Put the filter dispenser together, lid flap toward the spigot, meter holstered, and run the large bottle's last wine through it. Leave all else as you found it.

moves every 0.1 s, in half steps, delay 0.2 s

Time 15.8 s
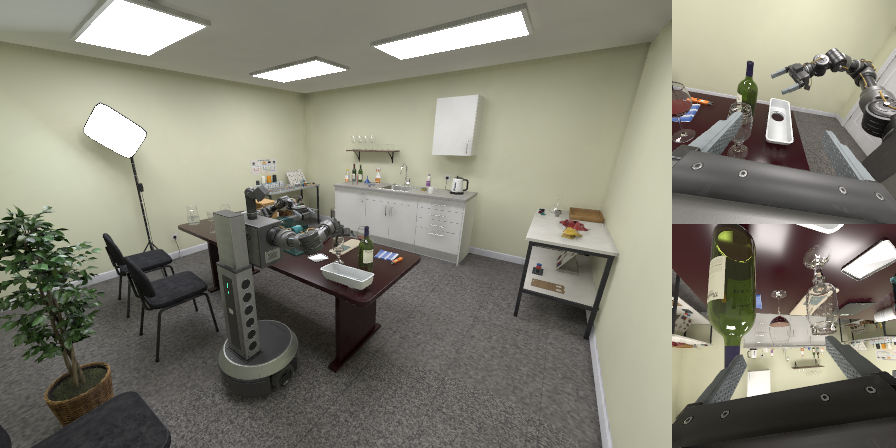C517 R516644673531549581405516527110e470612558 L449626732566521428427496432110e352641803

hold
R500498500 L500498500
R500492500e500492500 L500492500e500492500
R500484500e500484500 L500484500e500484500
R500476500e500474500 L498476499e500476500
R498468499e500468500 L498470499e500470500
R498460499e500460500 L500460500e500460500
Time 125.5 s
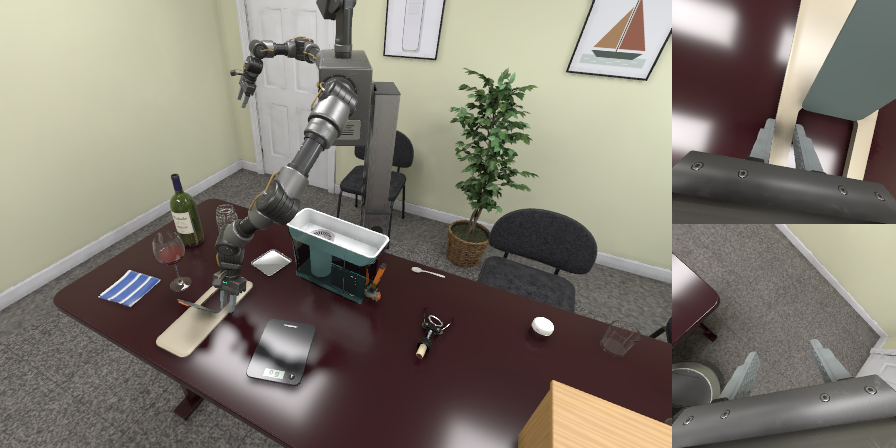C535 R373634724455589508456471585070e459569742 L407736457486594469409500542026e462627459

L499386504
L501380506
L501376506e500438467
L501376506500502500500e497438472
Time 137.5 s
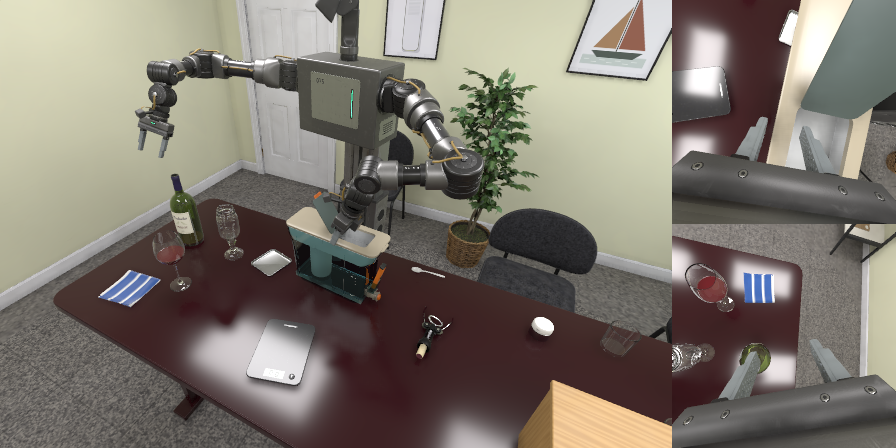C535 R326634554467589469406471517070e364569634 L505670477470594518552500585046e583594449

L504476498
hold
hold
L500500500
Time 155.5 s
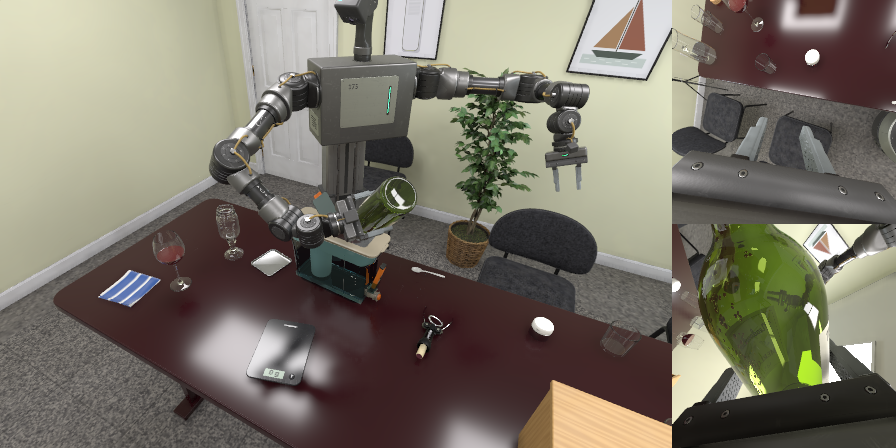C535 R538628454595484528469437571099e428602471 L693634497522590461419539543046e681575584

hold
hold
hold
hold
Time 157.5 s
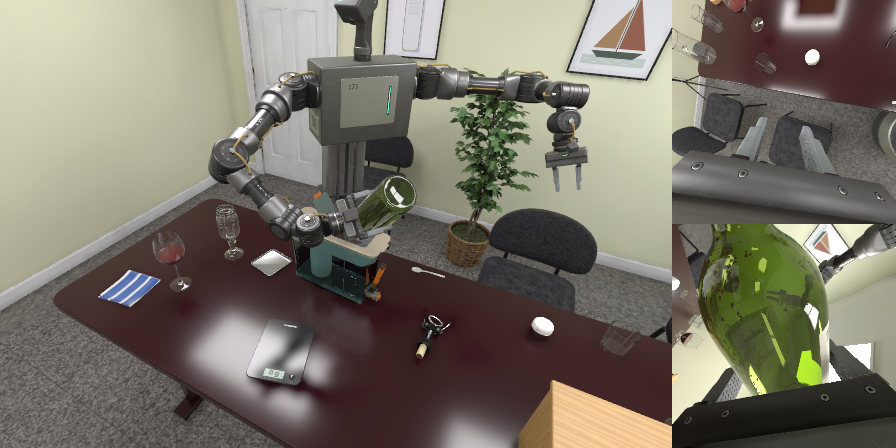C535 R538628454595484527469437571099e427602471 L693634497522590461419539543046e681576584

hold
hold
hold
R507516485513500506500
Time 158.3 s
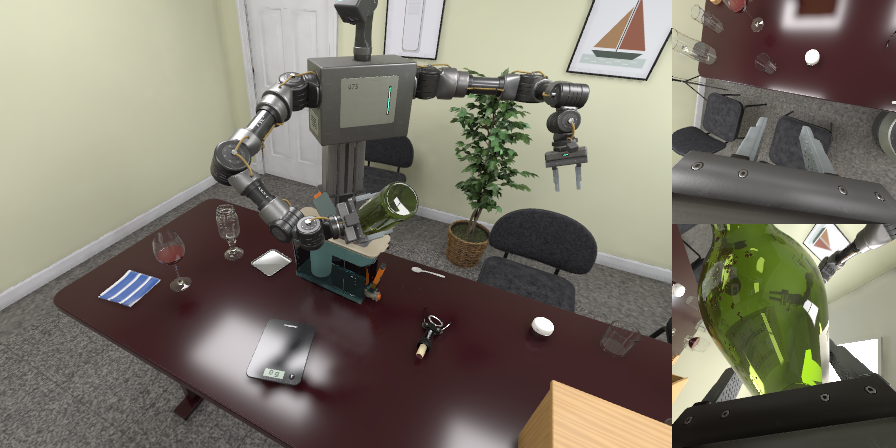C535 R539632450595486527471428563099e431606471 L693634497522589461419539543046e681575584

R515546468534500515500
R513546474534500515500
R511546476534502515500
R511546480533502516500
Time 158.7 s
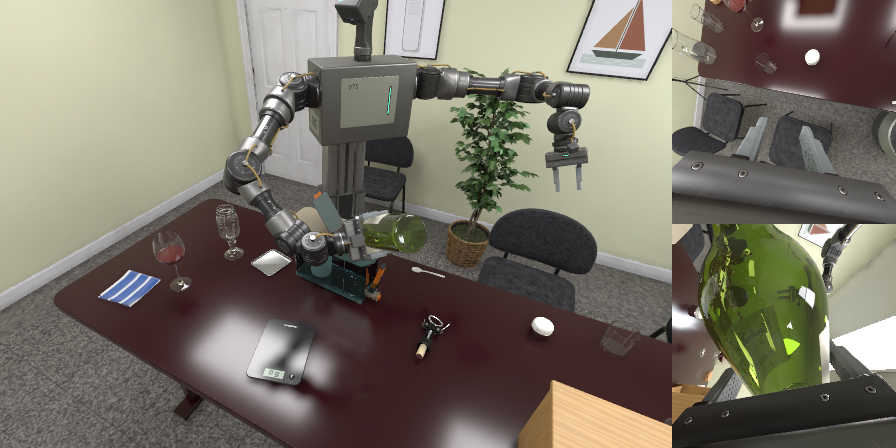C535 R542641443596489524479414546099e436611471 L694634497522590461419539543046e681576584

R508542483533500516500
R506540489534500515500
R503536492534500515500
R502532497534500515500
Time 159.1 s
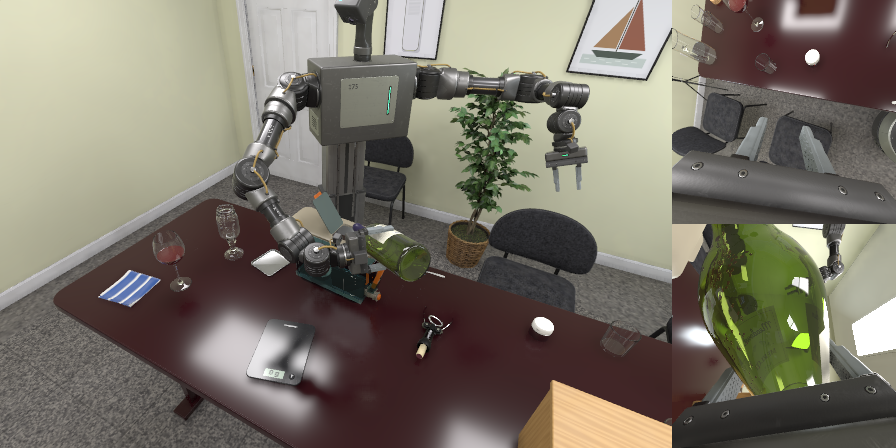C535 R544652439597496522491402520099e442617472 L693634497522590461419539543046e681575584

R500526500534500515500
R499522504534500515500
R498516503532500515500
R498512506532500515500
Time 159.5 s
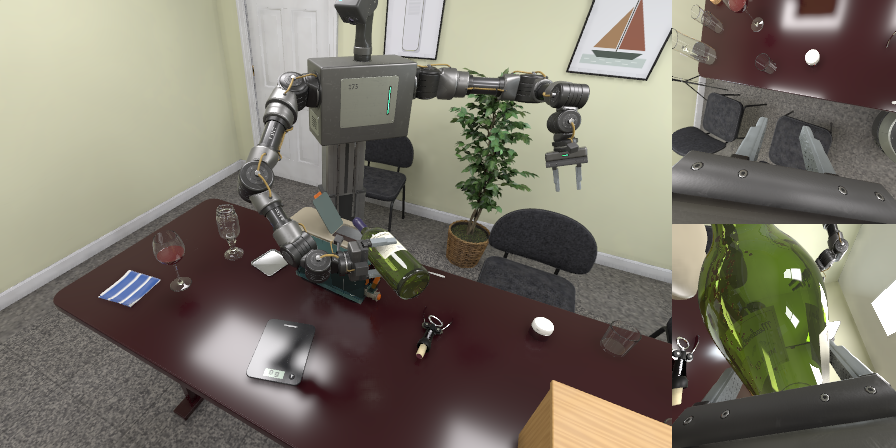C535 R545658438598500522500400498099e444619473 L693634497522590461419539543046e681575584

R499508504533500513500
R499502504533500513500
R500498500533500513500
R501490496532500515500
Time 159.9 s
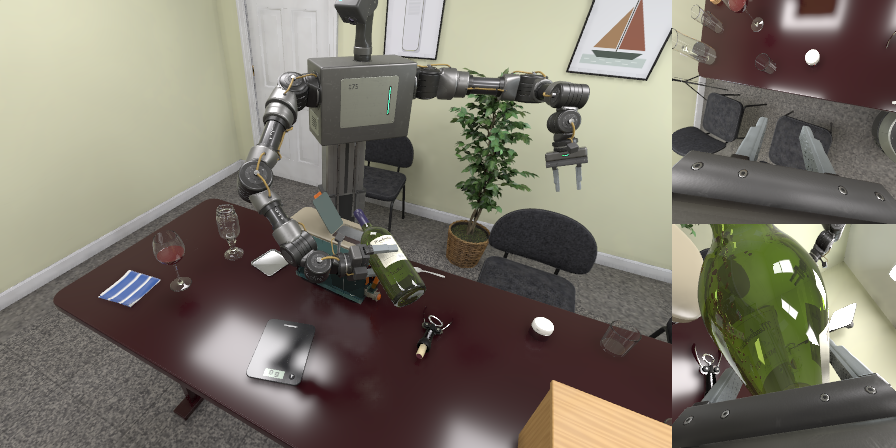C535 R545662438597506522512405472099e443618473 L693634497522590461419539543046e681576584

R502486494533500513500
R504472495530500514500
R502460497525500510500
R502432497513500506500
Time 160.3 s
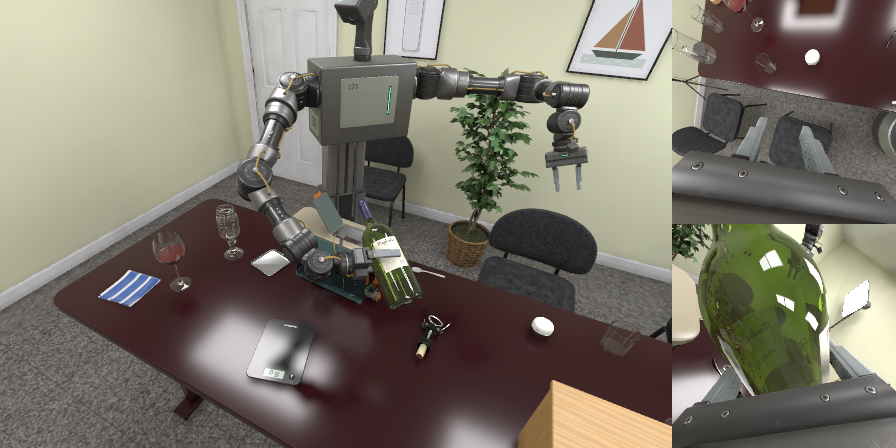C535 R545661437596511524522416451099e443615471 L693634497522590461419539543046e681576584

R498420499e472450488
R499434502
hold
hold
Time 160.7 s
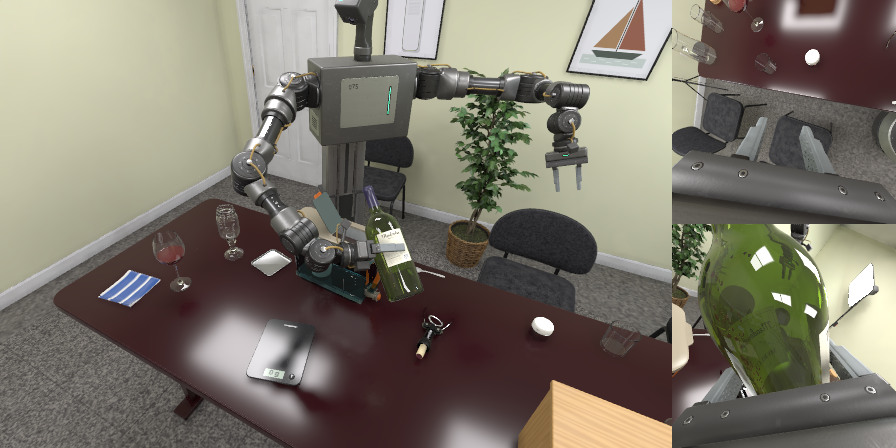C535 R545649437596513525525422443099e439606469 L693634497522590461419539543046e681575584

hold
R500496500501500498500
hold
hold
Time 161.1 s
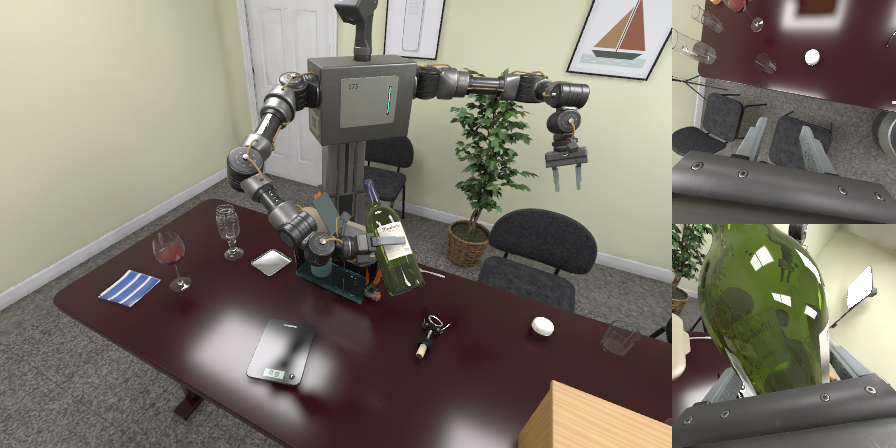C535 R545647437596513525525421443099e439607469 L693634497522590461419539543046e681575584

hold
hold
hold
hold
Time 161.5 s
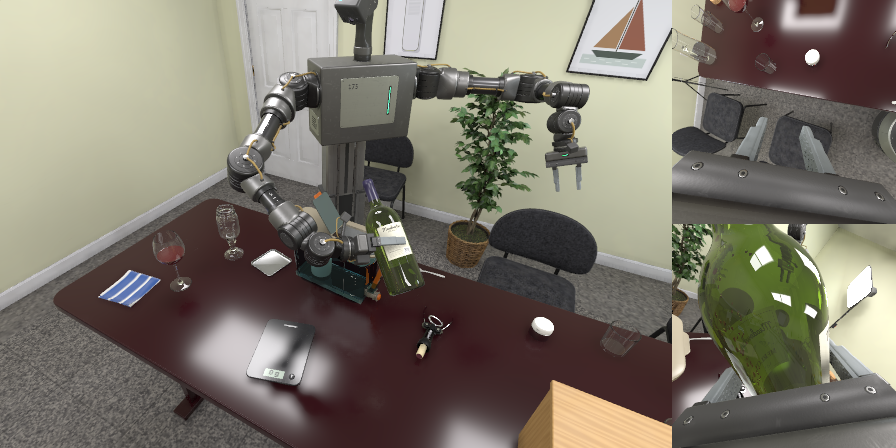C535 R545647437596512525525422443099e439607469 L693634497522590461419539543046e681575584

hold
hold
B500500498
R499496502500500500500 B498500492
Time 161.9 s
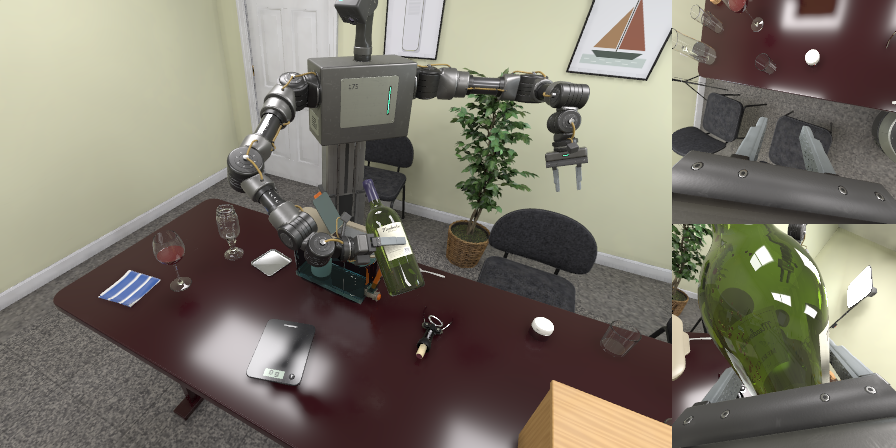C535 R545647437596512525525422443099e439607469 L693634497522590461419539543046e681575584

B496500482
B493500470
R493494502 L494496501 B491500459
L493496499 B488501449
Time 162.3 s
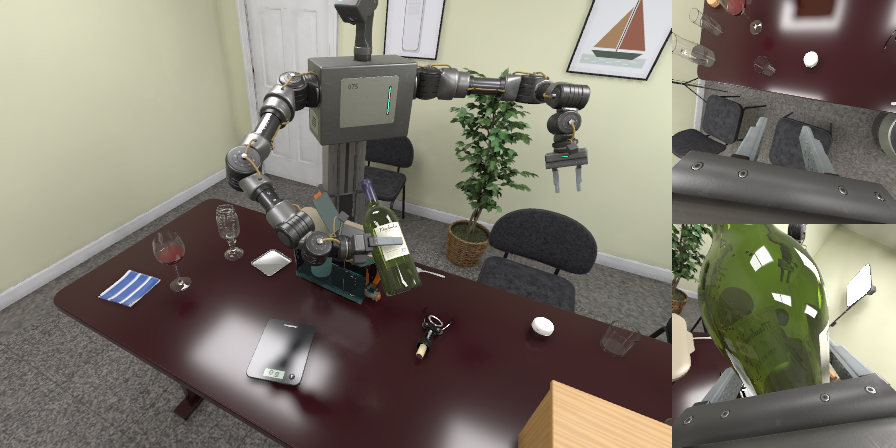C535 R542648437596513523524422442099e436607471 L692635494521590461420539545046e681575581

B486501440
R496496502 B485501434
R498496503 L499498502 B483501427
B482501421
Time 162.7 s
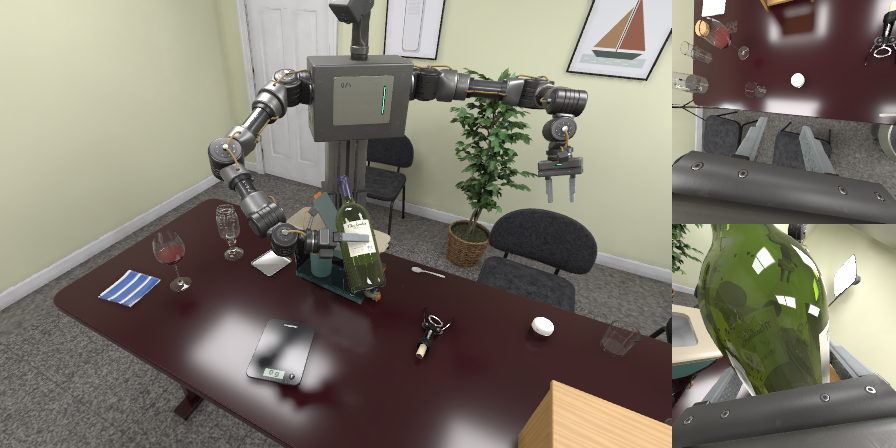C535 R519647440599513510516422439099e419606488 L675634476516590458427539556046e677575563

B481501417
B481502416
B481502415
B481502416
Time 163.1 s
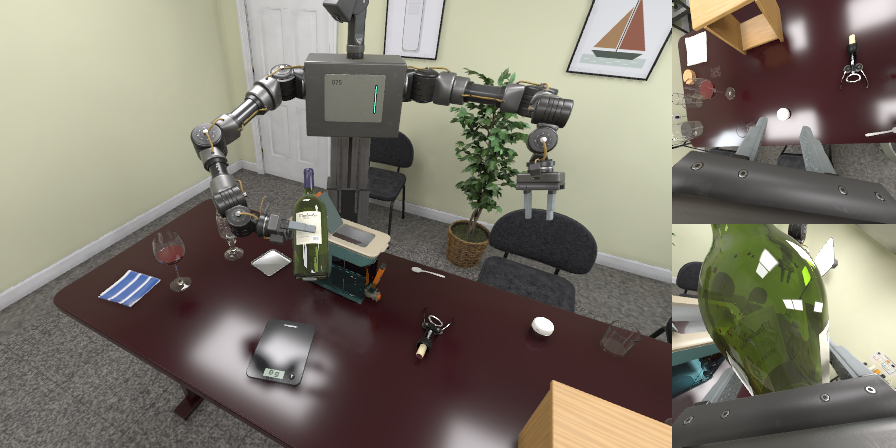C535 R484648451598513488502422437099e397606520 L644635451506590456440539570046e665575537

B481502418
R503494502 B481501421
B483501427
B484501432
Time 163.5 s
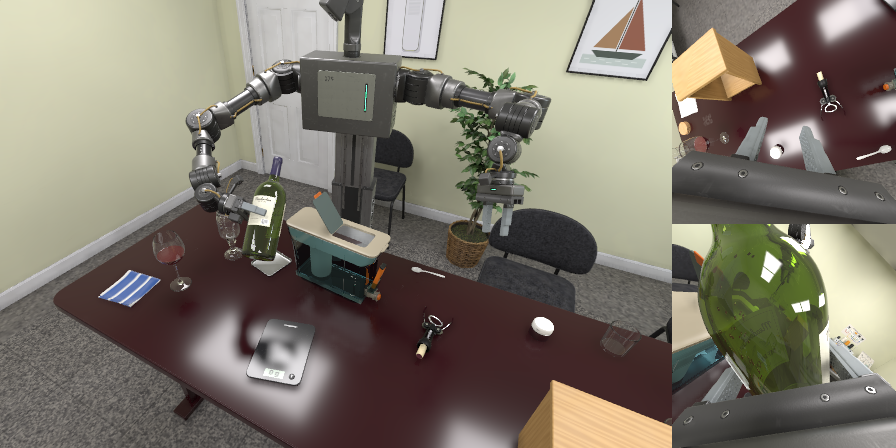C535 R449648471593513465487422438099e382606559 L605634434496590456459539583046e645575511

B486501438
B488501446
R504496498 L504500501 B490501457
B493501468
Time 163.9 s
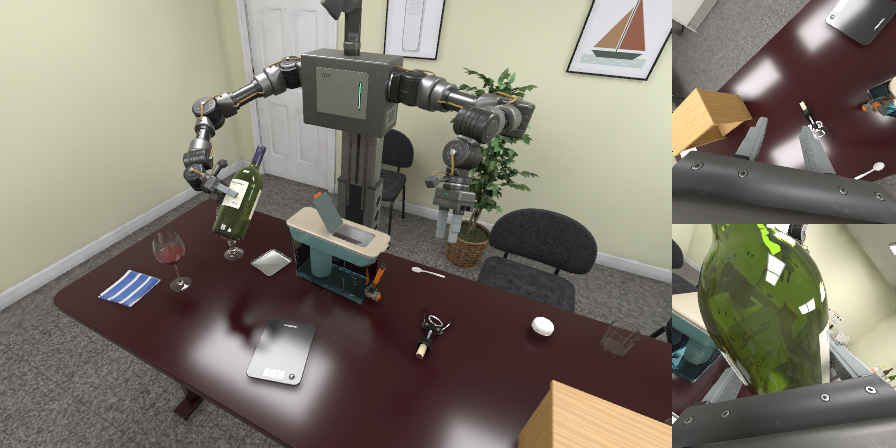C535 R423647497583513446474422443099e376606600 L567634427486590458478539589046e622575492

L507500501 B495500478
B498500489
R505496497 L506500499
L504500501
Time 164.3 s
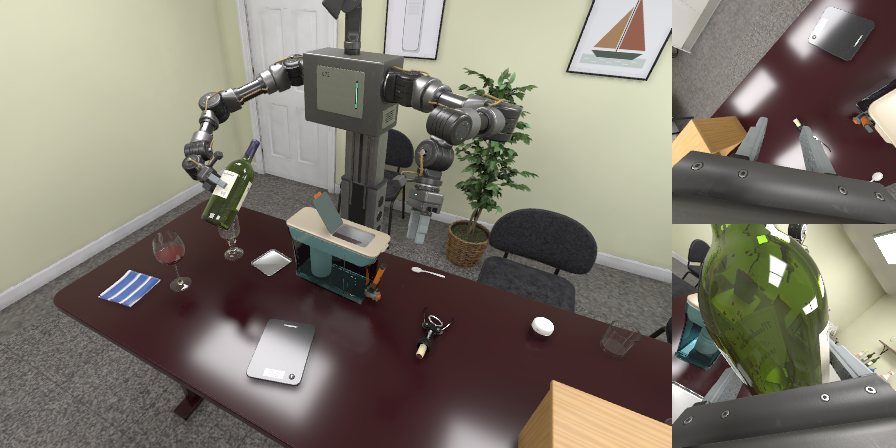C535 R415647508578513439469422445099e376606612 L552634426483590459485539591046e614575487

hold
hold
hold
hold
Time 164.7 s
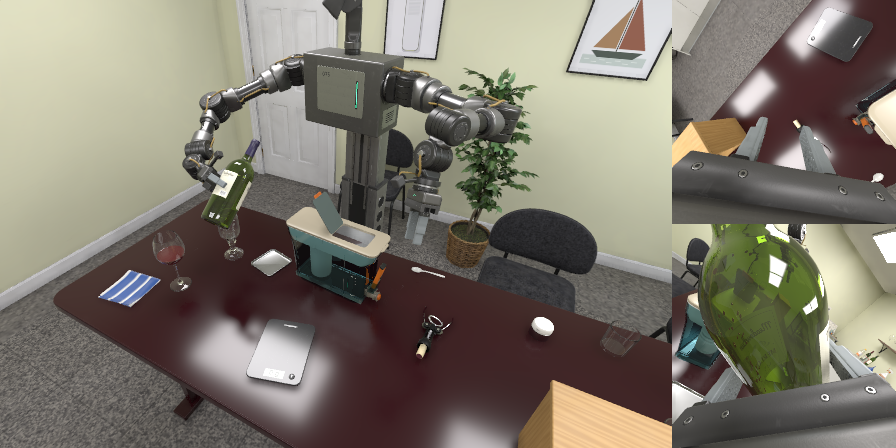C535 R415647507578513439469422445099e376607611 L553634426482590459486539591046e614575488

hold
hold
R478488515504514495500
R452480531509528492500
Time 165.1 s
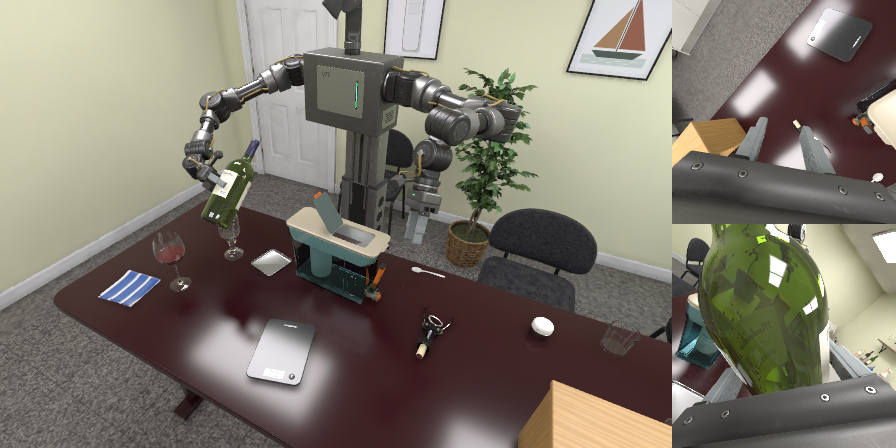C535 R415647507578513439469422445099e376607611 L552634426482589459486539591046e614575488

R431474545512538492500
R431472548510536490500
R431474545509536489500
R436480541509536489500
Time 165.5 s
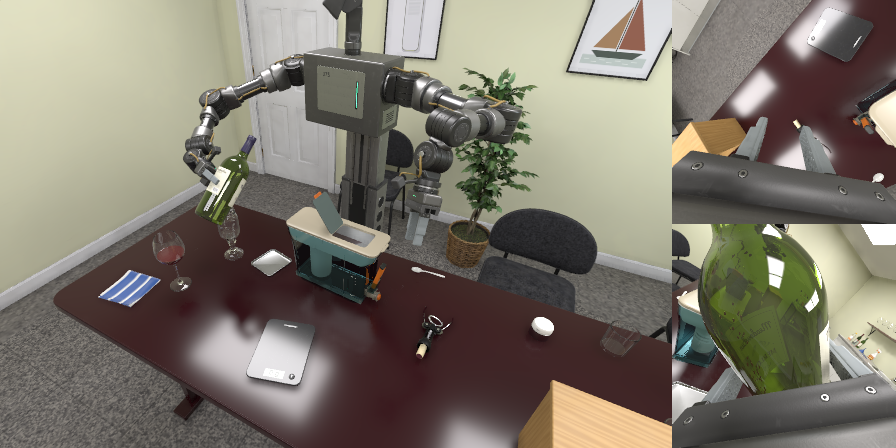C535 R406644513566514426456428447099e372605627 L553634426482590459486539591046e614575488

R436482539507538488500
R438486540507536488500
R436490541507536485500e496488563
R435494543506536487500
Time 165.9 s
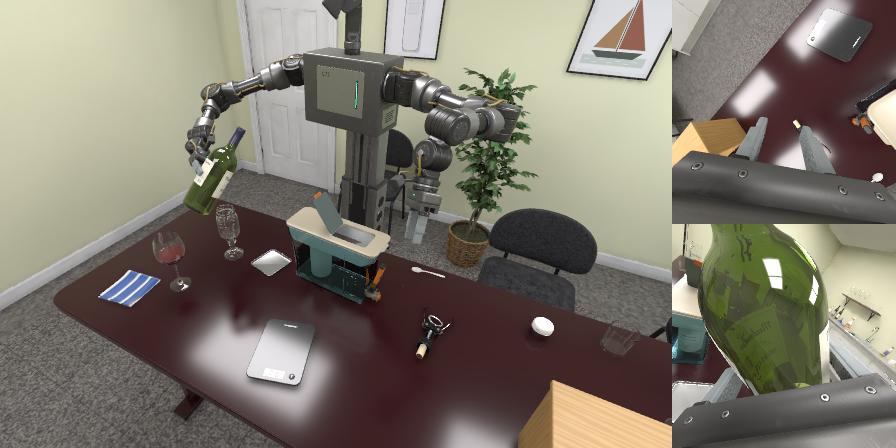C535 R394642520549515414440434454099e370604639 L552634426482590459486539591046e614575488

R436500541506536487500
R439506538504536485500
R443512536504538485500
R446518536502538484500
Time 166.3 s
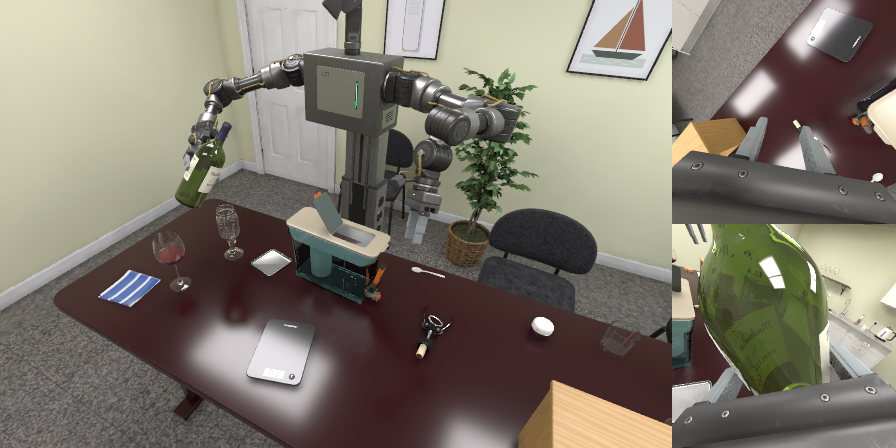C535 R382641528528517405425443468099e370602651 L552634426482590459486539591046e614576488

R449524536501538486500
R450532534500536484500
R451538533500536484500
R454544530500536484500
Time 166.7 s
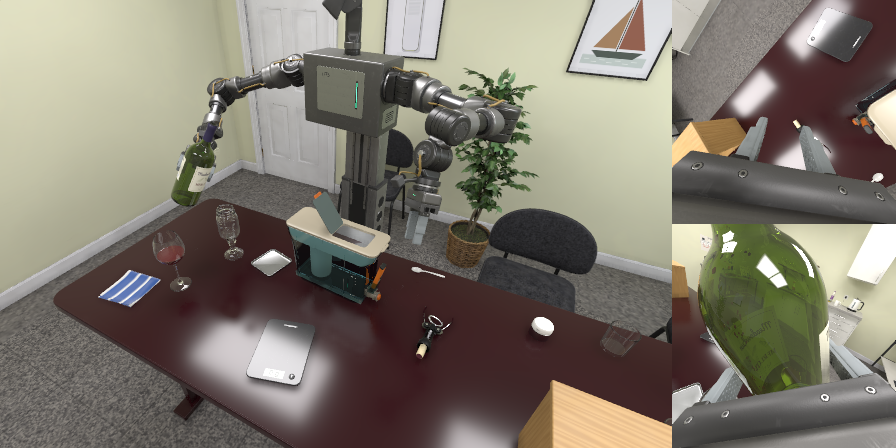C535 R369646535502518402412454490099e372605660 L553634426482590459486539591046e614576488

R458550528498538486500
R460554527498538486500
R463558527497538485500e516540492
R463560527497538485500e517542485
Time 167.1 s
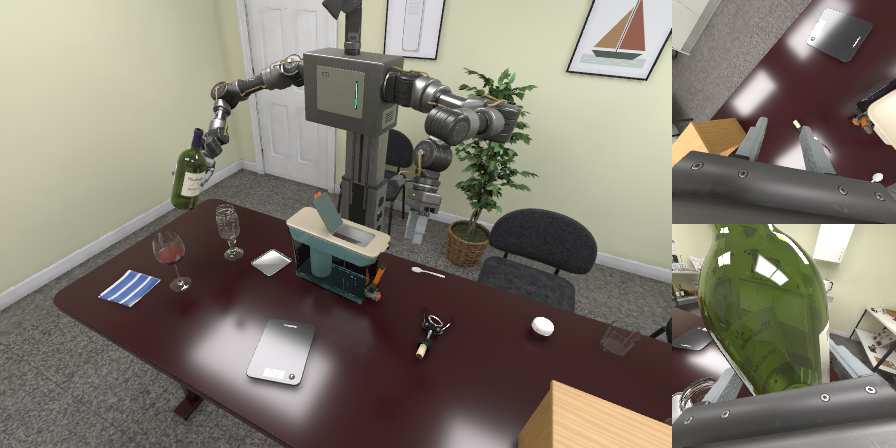C535 R360655541479518404408463513099e374611662 L552634426482590459486539591046e614576488

R466564527494538485500
R467566525493536487500
R467568525493536487500
R467566525493538487500
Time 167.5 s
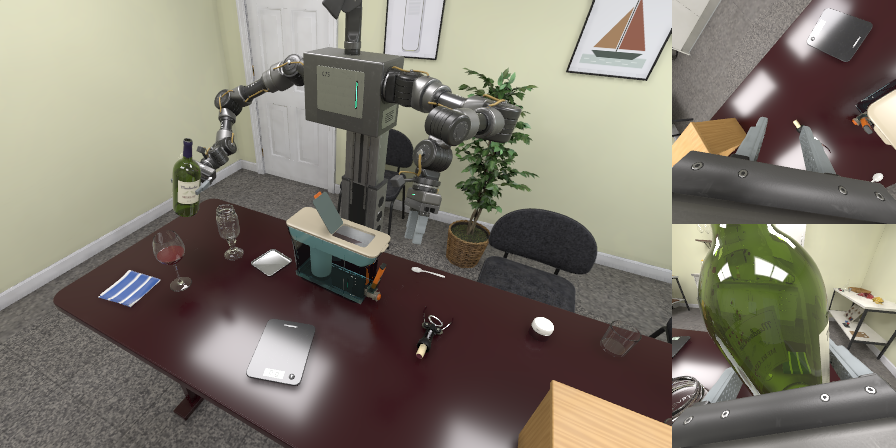C535 R352668546458519412411474537099e378620659 L552634426482589459486539591046e614575488

R467568525493538487500
R470568525490538487500
R470568525490536490500e543560462
R472570526489538488500e546560458
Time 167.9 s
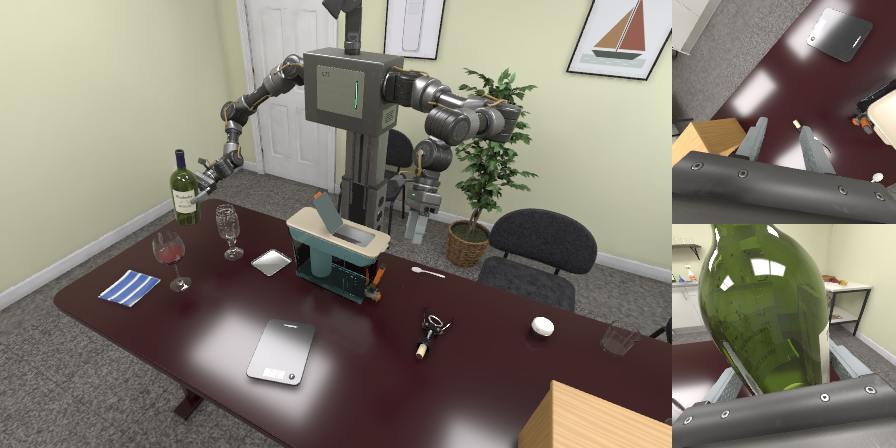C535 R346680551441520422419484557099e383629655 L552634426482590459486539591046e614575488

R470570525489538491500e550558453
R474568523489536491500
R485558516494524495500
R497548508
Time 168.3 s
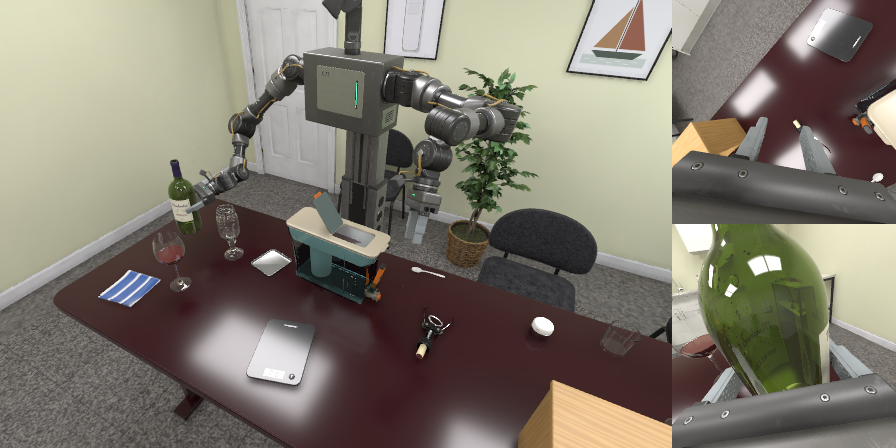C535 R340694556425520438436495576099e392641648 L552634426482589459486539591046e614575488

R502538501
R503534500
R503528500
R503520500
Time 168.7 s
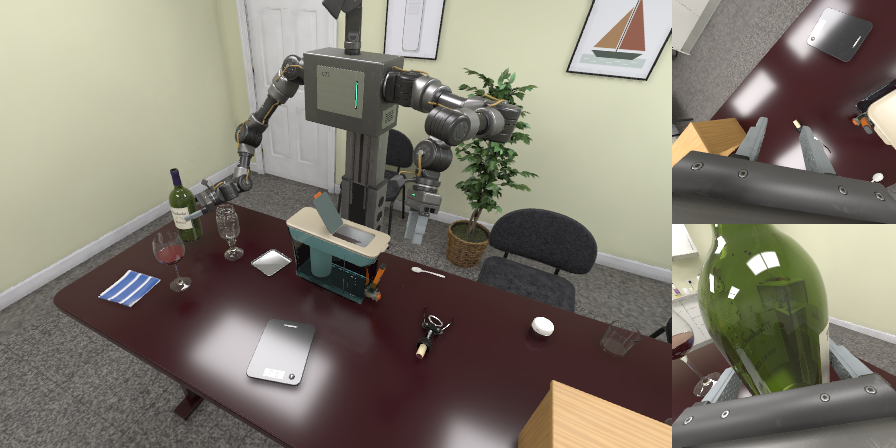C535 R338705558419520445444498583099e400648641 L552634426482590459486539591046e614575488

R503508500500500500500
hold
hold
hold
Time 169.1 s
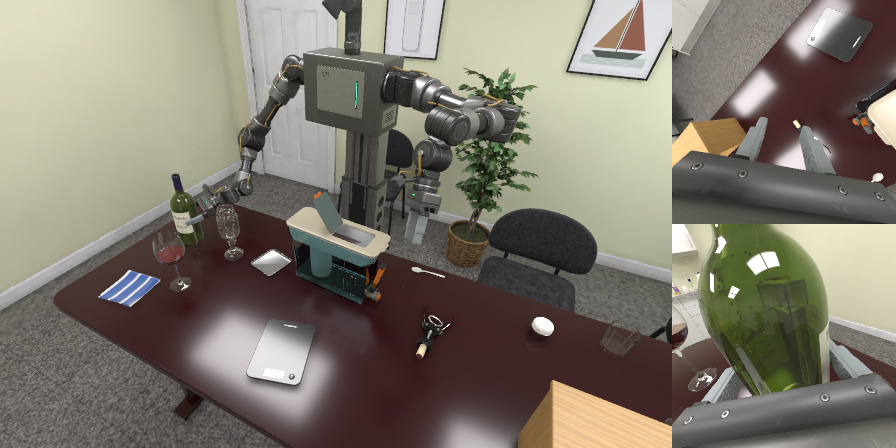C535 R337710558419520445444498583099e403651638 L552634426482590459486539591046e614575488

R502496501
hold
R502496501502500501512
R502498501
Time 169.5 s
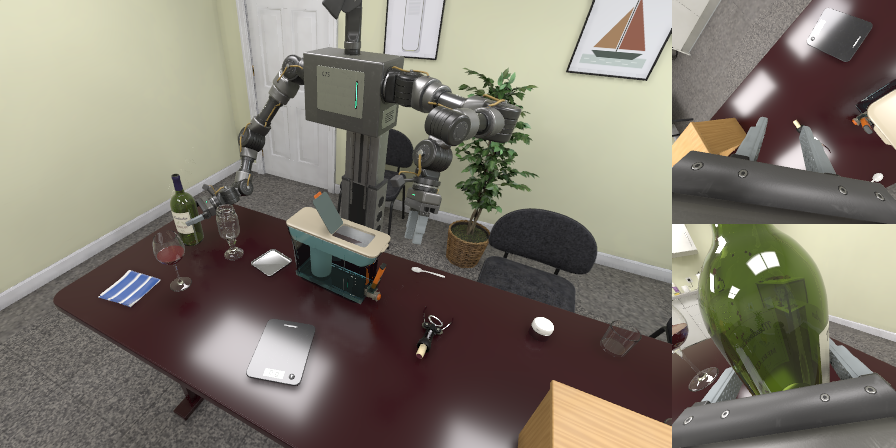C535 R338710558419521445444498583099e403651638 L552634426482590459486539591046e614575488

hold
hold
hold
R514500508
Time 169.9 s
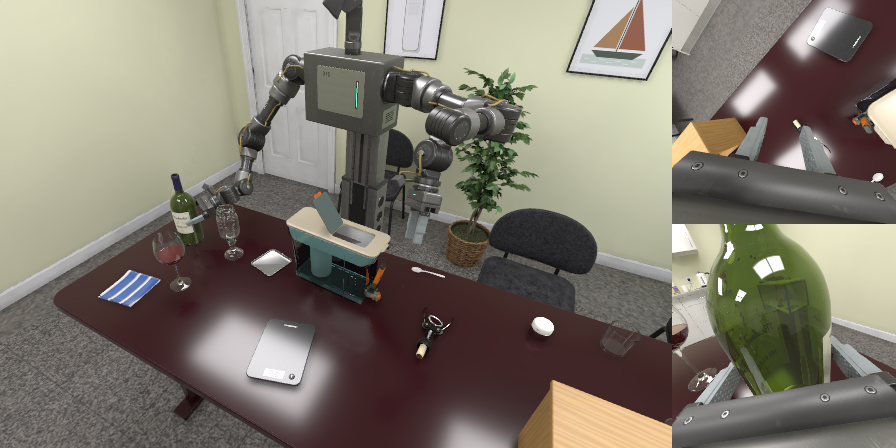C535 R338709558419520445444498583110e403651638 L553634426482589459486539591046e614575488

R537492524
R554488538e491496549
R559484542e494494549
R557484540e499498543
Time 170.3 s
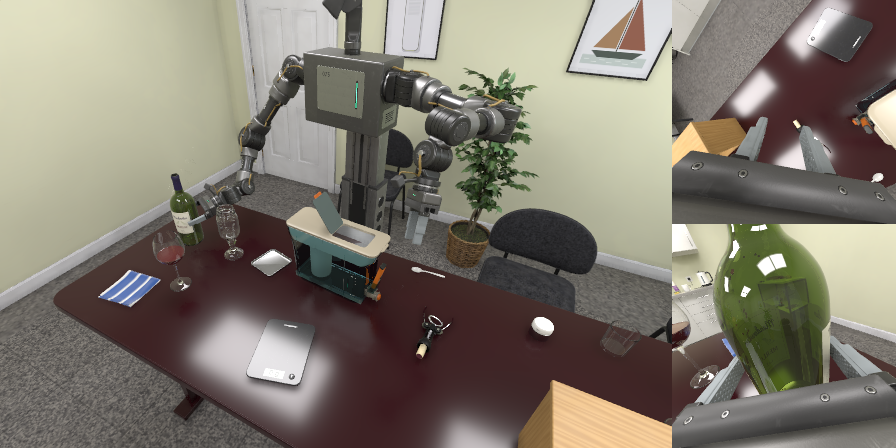C535 R342709560419521445444498583110e403650644 L553634426482590459486539591046e614576488

R559484539e506500541
R545490530e505502529
R523494516
hold
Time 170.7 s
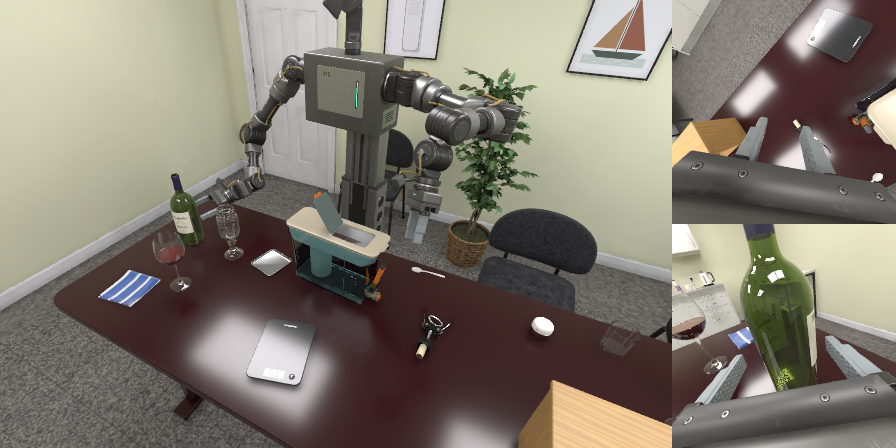C535 R352706567419521445444498583110e402650650 L553634426482589459486539591046e614575488

R500500500
hold
hold
hold
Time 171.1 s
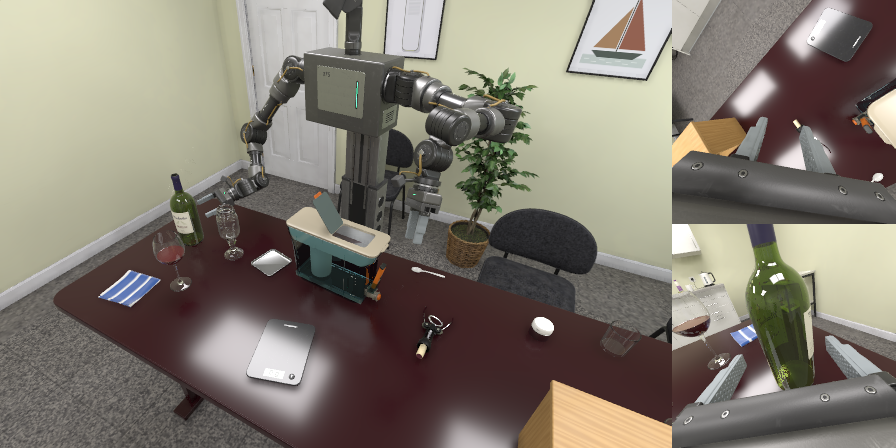C535 R355705569419521445444498583110e403650652 L553634426482589459486539591046e614576488

hold
R497500500
hold
hold
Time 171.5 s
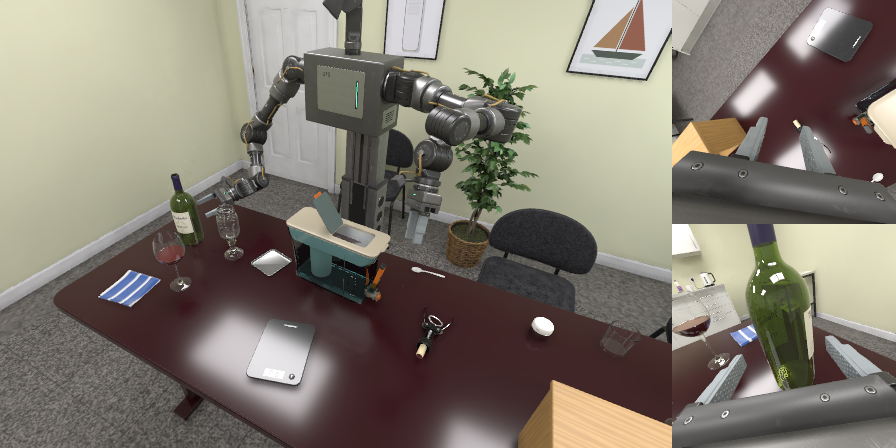C535 R355705569419521445444498583110e403650652 L553634426482589459486539591046e614576488

hold
hold
hold
hold
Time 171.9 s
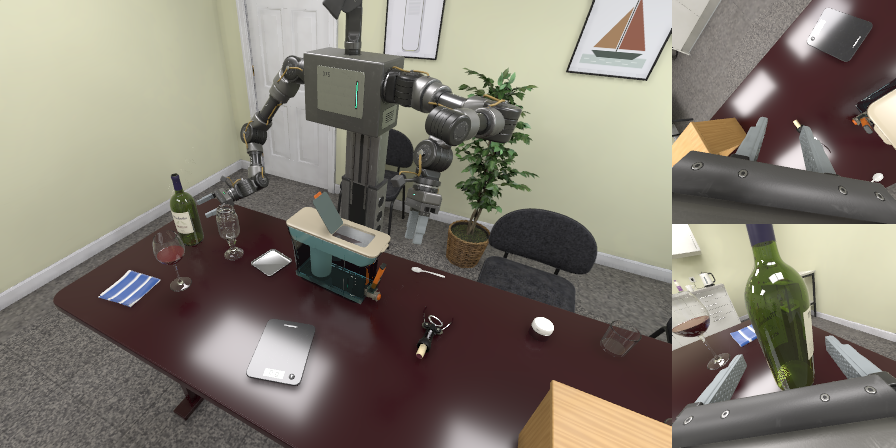C535 R355705569419521445444498583110e403650652 L553634426482589459486539591046e614576488

hold
R507464513506502489500 L471500533505510504500
R514428527513502477500e470474532 L441500568511520506500e498480499
R516404538516502470500e426416571 L424498593512526507500e492474497
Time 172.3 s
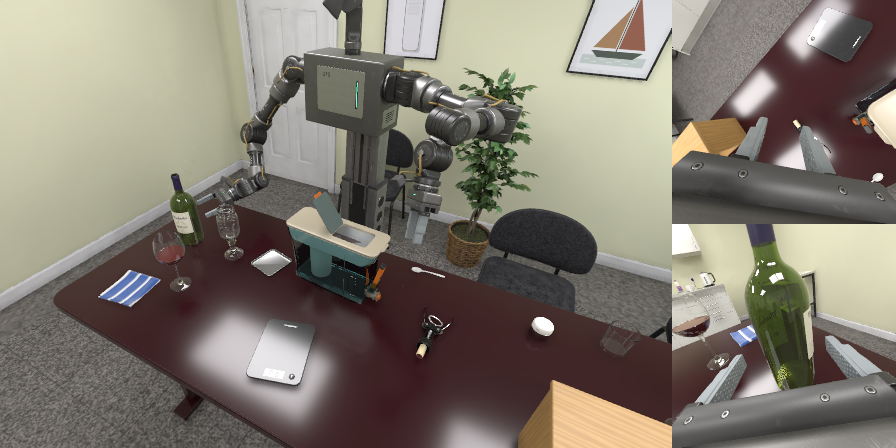C535 R355705569419521445444498583110e403650652 L553634426482589459486539591046e614576488

R519406538518500468500e426408561 L423496597512526507508e488478493
R511408537515502471500e432406551 L421498596515526507500
R516420528516502474500e452422541 L422500592515526507516
R514424527513502477500e457422538 L422500589516526505500e468492485
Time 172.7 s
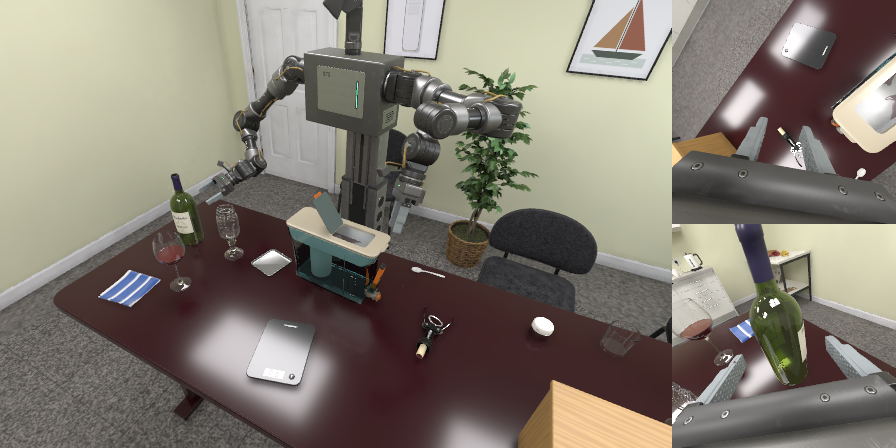C535 R358688576424541450445499584110e389633666 L539634443472591470499531595046e612572487

R514434524513502480500 L425500591516526505500e464484484
R509456517508502486500 L423498594516528505500
L424498596516526505500
R500498503 L424498596518526504500
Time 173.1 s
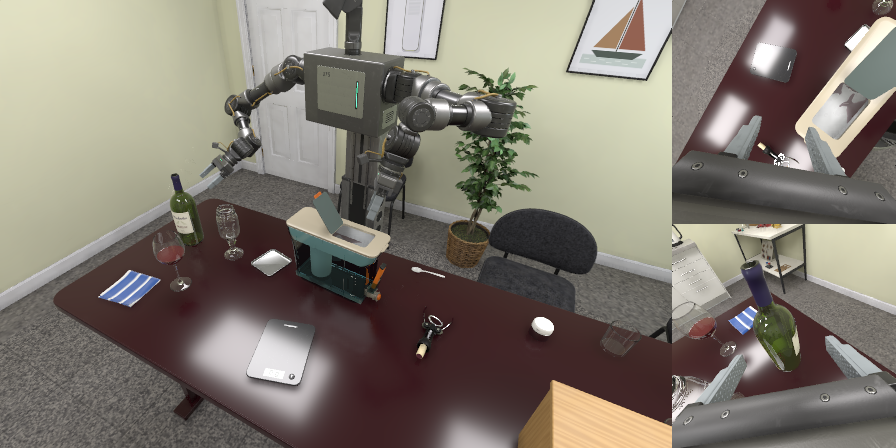C535 R361676580430555455446500584110e383622671 L526634458466592483513523596062e608570484

L425498591516526502500
L428500591516526502500
L429500589516526502500
L434498586514524501500e435500482
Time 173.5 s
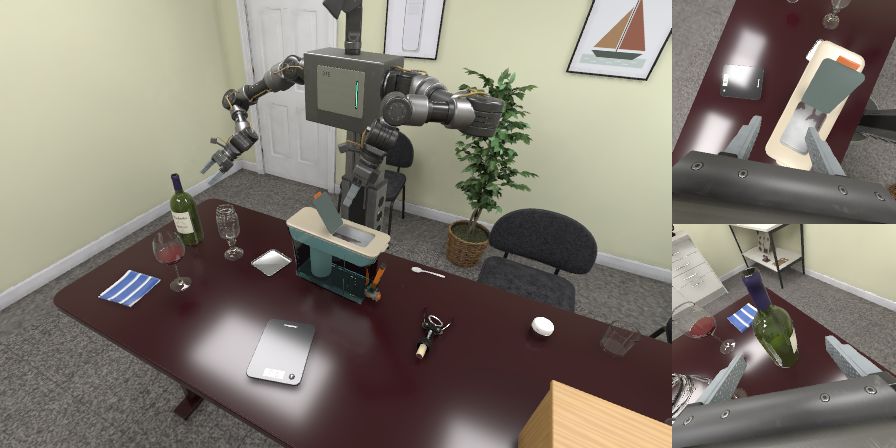C535 R361673581431558456447500585110e381618673 L511634477462593499529513595062e598570480

L439498580514522501500e433498488
L447498570513520500500e439494490
L452498561511518499500e442500490
L469498539507512501500
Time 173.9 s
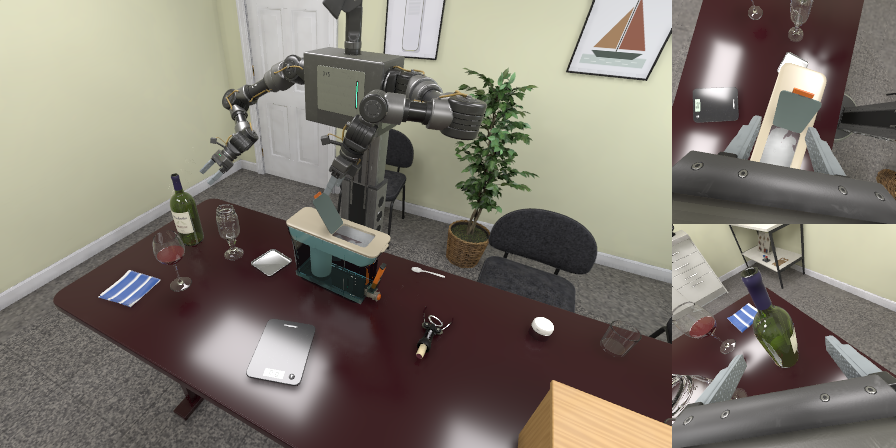C535 R361673581431558456447500585110e381618672 L498634493462592514544505590062e585570477

hold
hold
R503498500
hold
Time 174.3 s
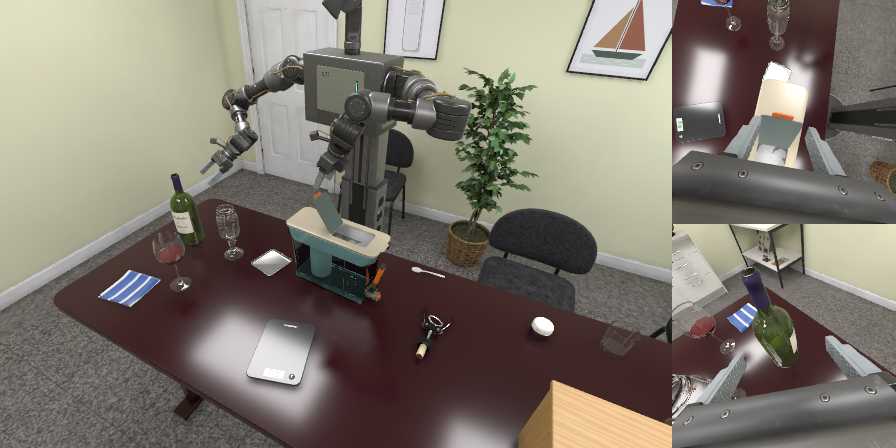C535 R361673581431558456447500585110e381618672 L491634502464591522552500586062e576570476

hold
hold
hold
R500500500
